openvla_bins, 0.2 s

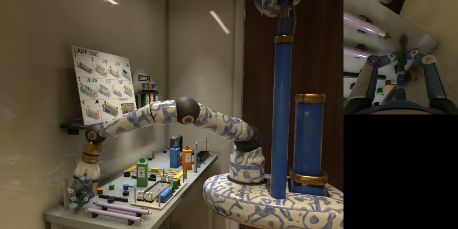R -329 309 987, -25 96 14, -89 -28 36, 14, tips 0 -13 146, 15 8 145, -14 8 146. Base. Camera 430, 0 -100 -8

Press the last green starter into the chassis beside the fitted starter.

128 126 127 128 128 128 0 128 128 128 128 128 128 128 128 128 128 128 128
